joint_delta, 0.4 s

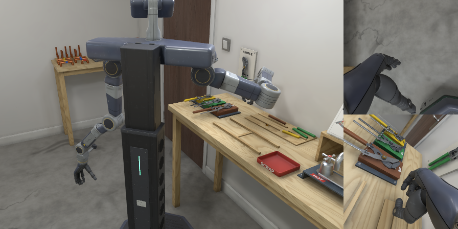R joints 79 73 -85 79 97 -62 -44, 500 -400 949, 1 0 -100, 79 61 0, 11, tips 17 29 107, 18 66 108, 6 43 74, -10 40 66, -22 39 59. L joints 90 12 -5 31 2 -34 -7, 107 468 496, -9 -47 -88, -15 -87 48, 96, tips 15 12 123, 21 -106 124, 4 -106 125, -13 -107 122, -28 -104 102. Torso joints 616. Base. Camera -1187 -453 1612, 87 26 -41, 29 -96 0

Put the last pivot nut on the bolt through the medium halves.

R554496534383572390278501t500499499i500499499m500500500r500500500l500500500 L500498500505499497501500 T499 B500500500
